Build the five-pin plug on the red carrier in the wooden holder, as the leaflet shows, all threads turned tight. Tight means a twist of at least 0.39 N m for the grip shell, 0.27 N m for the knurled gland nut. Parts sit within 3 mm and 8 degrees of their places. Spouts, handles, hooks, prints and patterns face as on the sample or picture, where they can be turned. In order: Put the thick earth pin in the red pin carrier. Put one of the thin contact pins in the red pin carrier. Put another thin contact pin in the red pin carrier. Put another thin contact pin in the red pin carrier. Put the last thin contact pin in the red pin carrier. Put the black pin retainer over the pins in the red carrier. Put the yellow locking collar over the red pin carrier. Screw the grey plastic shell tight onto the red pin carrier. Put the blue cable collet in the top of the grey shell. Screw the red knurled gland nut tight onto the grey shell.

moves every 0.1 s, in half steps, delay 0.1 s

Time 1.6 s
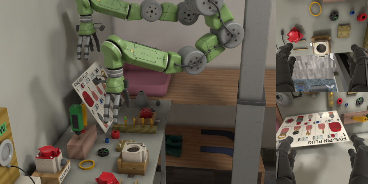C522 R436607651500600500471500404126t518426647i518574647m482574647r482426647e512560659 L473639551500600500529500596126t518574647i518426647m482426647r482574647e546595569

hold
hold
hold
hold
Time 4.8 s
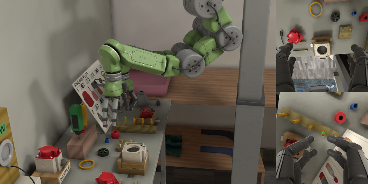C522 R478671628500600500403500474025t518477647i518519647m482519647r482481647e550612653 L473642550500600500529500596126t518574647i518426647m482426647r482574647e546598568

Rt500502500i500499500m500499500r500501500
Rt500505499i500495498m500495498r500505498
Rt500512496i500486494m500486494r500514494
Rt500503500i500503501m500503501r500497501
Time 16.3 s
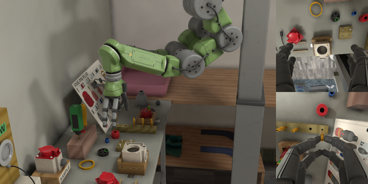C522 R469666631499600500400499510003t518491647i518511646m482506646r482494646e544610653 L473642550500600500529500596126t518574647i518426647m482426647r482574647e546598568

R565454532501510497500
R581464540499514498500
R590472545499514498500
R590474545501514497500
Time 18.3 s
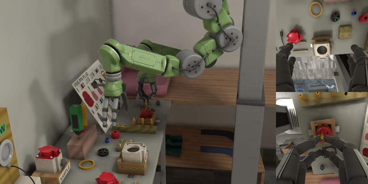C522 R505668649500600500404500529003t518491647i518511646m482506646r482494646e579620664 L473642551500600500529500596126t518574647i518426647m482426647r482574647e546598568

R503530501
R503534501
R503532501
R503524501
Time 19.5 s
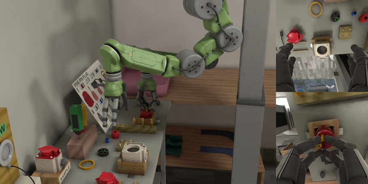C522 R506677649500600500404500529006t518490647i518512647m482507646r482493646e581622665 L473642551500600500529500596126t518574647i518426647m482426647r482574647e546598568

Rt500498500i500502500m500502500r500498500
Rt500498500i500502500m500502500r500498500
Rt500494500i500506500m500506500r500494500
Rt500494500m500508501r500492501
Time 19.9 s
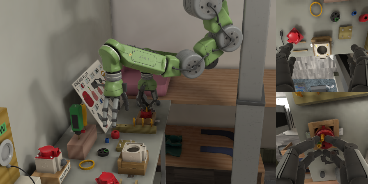C522 R506677648500600500404500529011t518488647i518515647m482509646r482491646e581622665 L473642551500600500529500596126t518574647i518426647m482426647r482574647e546598568

hold
Ri500501500
R501496502i500499500m500502500r500498500
R501474502
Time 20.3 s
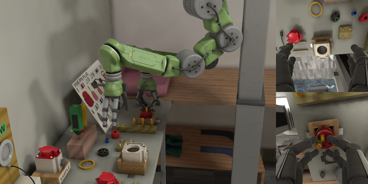C522 R506676649500600500404500529019t518483647i518518647m482516647r482484647e581622665 L473642551500600500529500596126t518574647i518426647m482426647r482574647e546598568

R499450498500498500500m500501500r500499500
R494442492500494500500
R488450483500488500500
R478472470500478500500
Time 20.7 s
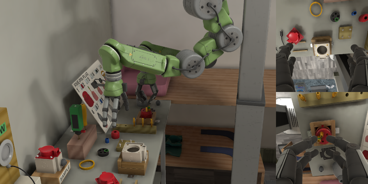C522 R504666647499600500403499525018t518483647i518517647m482516646r482484646e578620664 L473642551500600500529500596126t518574647i518426647m482426647r482574647e546598568

R469492459500470500500
R461502452500466500500
R459506448500464500500
R459506448500464500500
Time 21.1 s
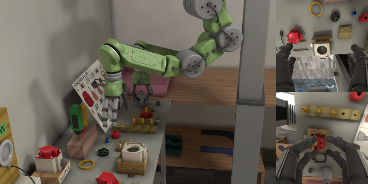C522 R495666635500600500400500497018t518483647i518517647m482517646r482484646e568618660 L473642551500600500529500596126t518574647i518426647m482426647r482574647e546598568

R460508450500464500500
R468514457498468501500
R475522468498476501500
R485540481498484501500
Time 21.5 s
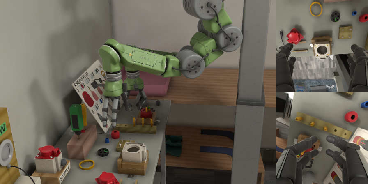C522 R488670627501600500403501476018t518483647i518517647m482517646r482484646e559617655 L473642550500600500529500596126t518574647i518426647m482426647r482574647e546598568

R493552490498492501500
R499548498
R503536501
R503520501499500503500
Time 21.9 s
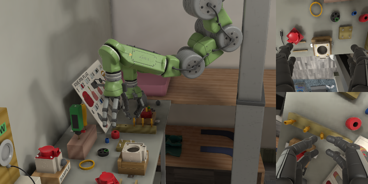C522 R487679626501600500403501474018t518483647i518517647m482517646r482483646e558618655 L473642551500600500529500596126t518574647i518426647m482426647r482574647e546598568

hold
hold
hold
Rt500504500i500497500m500497500r500502500
Rt500506500i500495500m500495500r500505500
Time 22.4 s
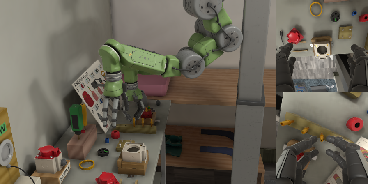C522 R487680626500600500404500474017t518484647i518517647m482516647r482484646e559618655 L473642550500600500529500596126t518574647i518426647m482426647r482574647e546598568

R502496504i500494500
Rt500506500i500494500m500495500r500505500
R503498501t500506500i500494500m500495500r500505500
Rt500504500i500497500m500495500r500505500
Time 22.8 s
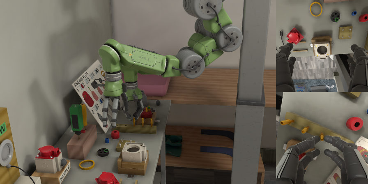C522 R487680626500600500404500474006t518490647i518512647m482511647r482489647e559618655 L473642550500600500529500596126t518574647i518426647m482426647r482574647e546598568

Rt500500499i500499499m500495500r500505500
Rm500495500r500505500
Rt500506498i500492497m500496498r500504498
Rt500511497i500488496m500492496r500508496
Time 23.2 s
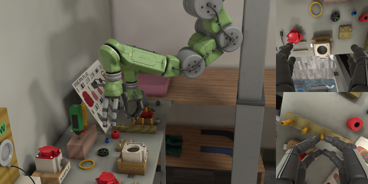C522 R487680626500600500404500474005t518490647i518512647m482507647r482493647e559618655 L473642550500600500529500596126t518574647i518426647m482426647r482574647e546598568

Rt500511496i500487495m500491495r500509495
Rt500509496m500492496r500508496
hold
hold
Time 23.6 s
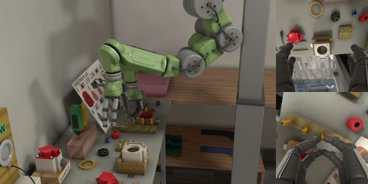C522 R487680626500600500404500474003t518492647i518512647m482506646r482494646e559618655 L473642550500600500529500596126t518574647i518426647m482426647r482574647e546598568

R503480501
R503458501
R501444502
R502442505500498500500e496484500
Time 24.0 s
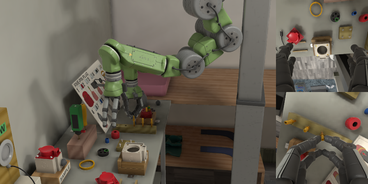C522 R487674626500600500404500474003t518492647i518512647m482506646r482494646e559617655 L473642550500600500529500596126t518574647i518426647m482426647r482574647e546598568

R507440515500492500500
R513442525502484499500
R520454539502478499500
R523464551500472500500
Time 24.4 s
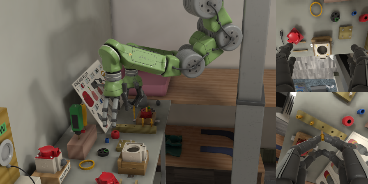C522 R489662630499600500406499466003t518492647i518512647m482506646r482494646e561615657 L473642550500600500529500596126t518574647i518426647m482426647r482574647e546598568

R525470557499468498500
R526472558501466497500
R525474557502466499500
R523480551502470499500
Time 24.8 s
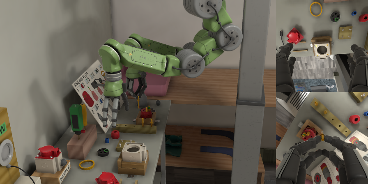C522 R493655642500600499417499445003t518492647i518512647m482506646r482494646e566613661 L473642551500600500529500596126t518574647i518426647m482426647r482574647e546598568

R518498540502476499500
R513518529502484499500
R507534516500490500500
R505540506
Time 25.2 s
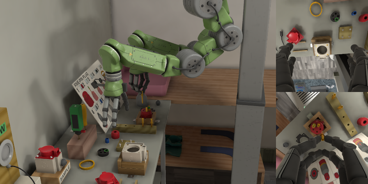C522 R497656649500600500426500432003t518492647i518512647m482506646r482494646e570614663 L473642551500600500529500596126t518574647i518426647m482426647r482574647e546598568

R503526501
hold
hold
hold
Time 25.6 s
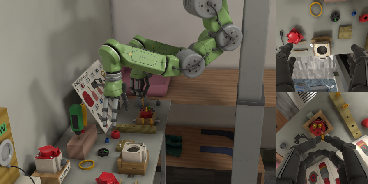C522 R497661650500600500427500432003t518492647i518512647m482506646r482494646e571615663 L473642551500600500529500596126t518574647i518426647m482426647r482574647e546598568

R504510500
R505520502
R503522501
R501518502
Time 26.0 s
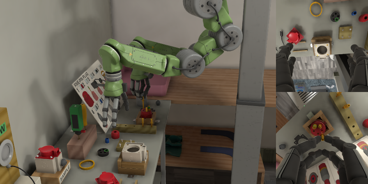C522 R497664650500600500427500432003t518492647i518512647m482506646r482494646e572616663 L473642551500600500529500596126t518574647i518426647m482426647r482574647e546598568

R503516501
R503516501
R503522501
R503526501
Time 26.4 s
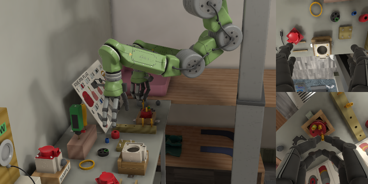C522 R497668650500600500427500432003t518492647i518512647m482506646r482494646e572617663 L473642551500600500529500596126t518574647i518426647m482426647r482574647e546598568

R503528503
R503528503
R503526503
R503520501
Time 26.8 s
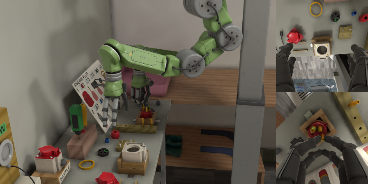C522 R497675650500600500427500432003t518492647i518512647m482506646r482494646e573619664 L473642551500600500529500596126t518574647i518426647m482426647r482574647e546598568

R503510501
hold
hold
Rt500506497i500490496m500494497r500506497
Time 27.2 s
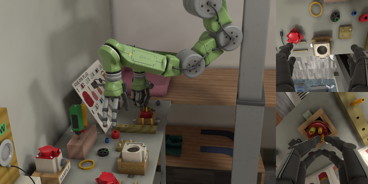C522 R497676650500600500427500432003t518492647i518512647m482506646r482494646e573619664 L473642551500600500529500596126t518574647i518426647m482426647r482574647e546598568

Rt500502499i500496499m500498499r500502499
Rt500499500i500501500m500501500r500499500
Rt500499500m500501500r500499500
Rt500498500i500502500m500502500r500498500
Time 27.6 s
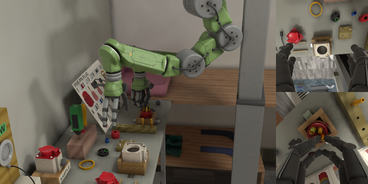C522 R497676650500600500427500432006t518490647i518513648m482507646r482493646e573619664 L473642551500600500529500596126t518574647i518426647m482426647r482574647e546598568

Rt500498500i500502500m500502500r500498500
Rt500494500i500505500m500506500r500494500
Rt500493499i500506499m500508500r500492500
Rt500495499i500503499
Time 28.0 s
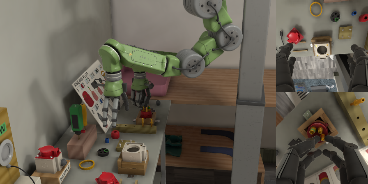C522 R497676650500600500427500432016t518485647i518517647m482512646r482488646e573619664 L473642551500600500529500596126t518574647i518426647m482426647r482574647e546598568

Ri500500499
R503496501m500503501
R502476499
R501454497
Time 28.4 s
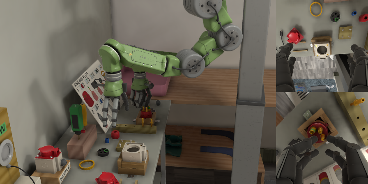C522 R497676650500600500427500432018t518483646i518518647m482516646r482484646e573619664 L473642551500600500529500596126t518574647i518426647m482426647r482574647e546598568

R501446488500504500500
R502450475500508500500
R501470453500514500500
R499490435502520499500
